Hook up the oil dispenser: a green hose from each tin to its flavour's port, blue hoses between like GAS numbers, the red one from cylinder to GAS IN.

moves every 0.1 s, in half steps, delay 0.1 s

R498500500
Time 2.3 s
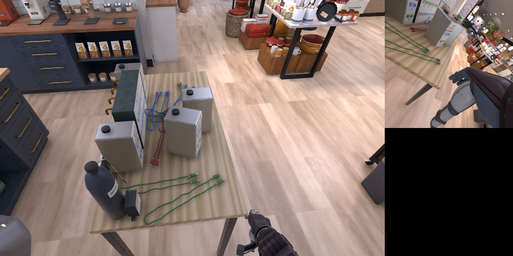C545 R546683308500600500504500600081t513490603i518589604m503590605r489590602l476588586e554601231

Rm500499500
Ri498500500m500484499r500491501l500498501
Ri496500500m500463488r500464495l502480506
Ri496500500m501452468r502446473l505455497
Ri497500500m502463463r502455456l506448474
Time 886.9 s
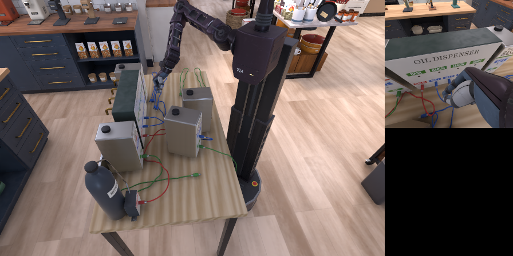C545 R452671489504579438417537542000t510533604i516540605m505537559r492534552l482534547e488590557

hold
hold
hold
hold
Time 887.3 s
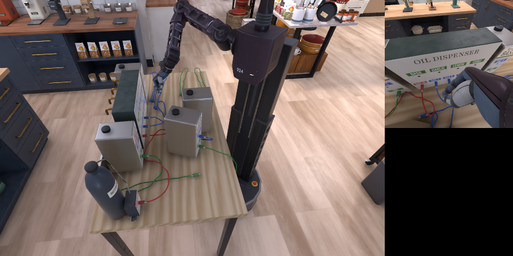C545 R452671489504579438417537542000t510533604i516540605m505537558r492534552l482534547e488590557

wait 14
Rt501504498i500500499
hold
Rm500500499
R502502498r500500499
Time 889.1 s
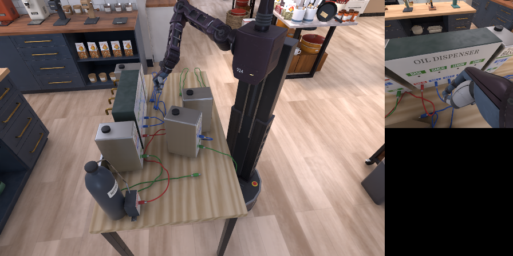C545 R452671489504579438417537542000t510533603i516540605m505537558r492534552l482534547e488590557

R505508495500496498500
R512524490500486492500l500500499
R520542486499476486500e486520490
R526556479497466482500e481532487
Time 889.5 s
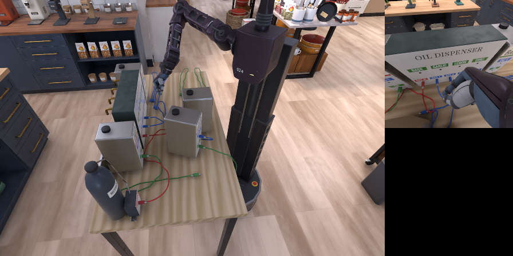C545 R454675488510578439416540537000t510533603i516540605m505537557r492534551l482534546e487590557

R530566474493458483500e479540488
R533572471489452486500e474542481
R531572470484450491500e468548473
R527570468482448499500e469548465
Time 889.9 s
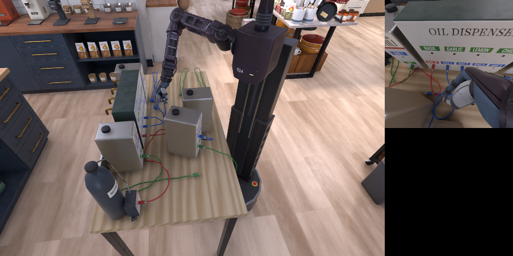C545 R461688483537572441415551509000t510533603i516540605m505537557r492534551l482534546e483598554

R516566468478450510500e470550463
R505564473476452521500t501503499e472552459
R494558477477458531500e472548461
R484552481479464539500e475544456
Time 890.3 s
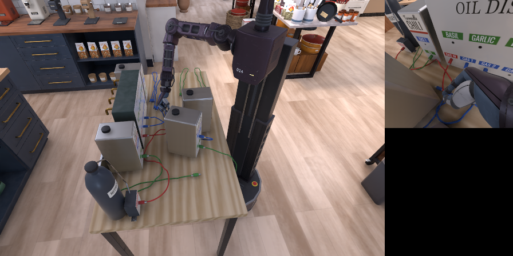C545 R463701477551567446414542471000t510533603i516540605m505537557r492534551l482534546e477608546

R470542483484470546500e477540455
R468536490488474545500e482532461
R468528494492480542500e488526470
R475520495495486536500e491520475
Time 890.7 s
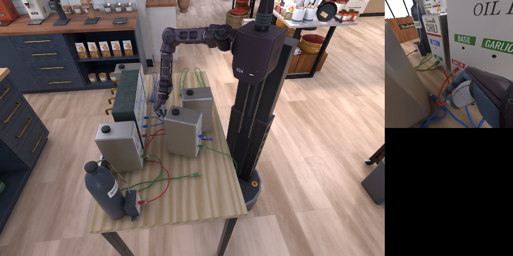C545 R457710475541575448414512450000t510533603i516540605m505537557r492534551l482534546e472616538

R481512496497490527500e492514479
R489506498499496515500
R498502498501498506500
hold
